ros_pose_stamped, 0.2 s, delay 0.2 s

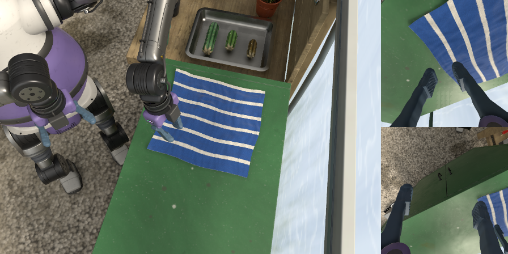R 440 67 1190, 0 0 -100, 0 100 0, 100. L 539 295 1113, 21 13 -97, -44 90 3, 28. Camera 876 136 1886, -37 24 -90, 52 85 1
right_pose: {position: {x: 0.4400, y: 0.0665, z: 1.1901}, orientation: {x: 0.000, y: 1.000, z: 0.000, w: 0.000}}
right_gripper: {position: 0.1000}
left_pose: {position: {x: 0.5388, y: 0.2948, z: 1.1128}, orientation: {x: -0.220, y: 0.967, z: 0.042, w: 0.120}}
left_gripper: {position: 0.0275}

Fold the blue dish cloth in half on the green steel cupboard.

right_pose: {position: {x: 0.4399, y: 0.0667, z: 1.1902}, orientation: {x: 0.000, y: 1.000, z: 0.000, w: 0.000}}
left_pose: {position: {x: 0.5562, y: 0.2734, z: 1.0625}, orientation: {x: -0.298, y: 0.939, z: 0.052, w: 0.167}}
